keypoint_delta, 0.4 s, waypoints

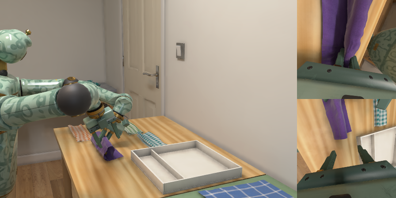R -159 415 1167, 29 92 24, 85 -37 37, 67. L -216 490 1324, -49 81 -31, -75 -58 -33, 15. Base. Camera 521, 0 21 98, 100 1 0

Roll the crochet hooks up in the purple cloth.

R467517508538496517527471512 L512509505481476492467477486 B500500500
